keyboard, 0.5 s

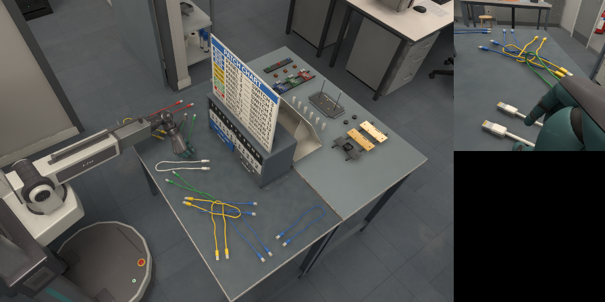R -172 1340 975, 53 85 5, 10 0 -99, 9, tips 15 28 122, 16 67 123, 6 36 87, -9 31 78, -18 32 70. Base. Camera 1400, 0 80 59, 100 0 0

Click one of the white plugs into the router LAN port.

> d42 f34 s8 e3
